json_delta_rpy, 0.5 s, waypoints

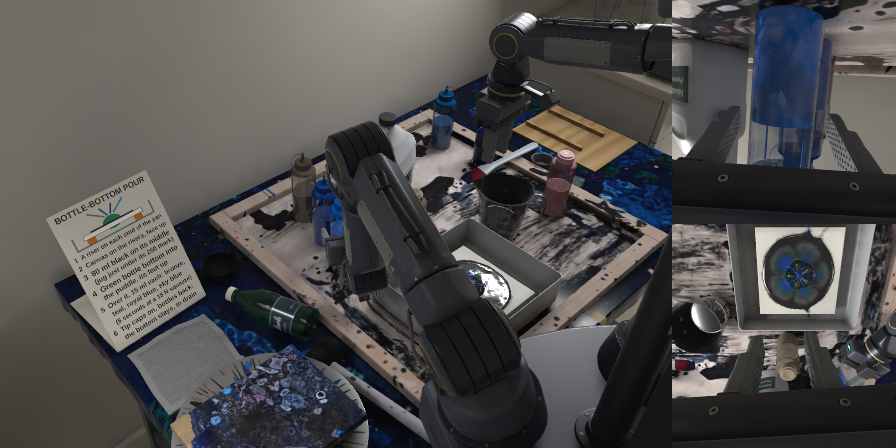R 466 -28 1149, 0 0 -100, -51 86 0, 36. L 623 218 878, 95 -7 -31, 7 100 0, 77. Base. Camera -463 538 1854, 74 -21 -64, -27 -96 0

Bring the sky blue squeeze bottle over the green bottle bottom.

{"right": {"position": {"x": 0.0, "y": 0.0, "z": -0.1}}, "left": {"position": {"x": 23.5, "y": -2.0, "z": -7.4}, "rotation": {"roll": 0.0, "pitch": 0.1, "yaw": 0.0}}, "base": {"forward": 0.0, "left": -0.1, "turn_left": 0.0}}
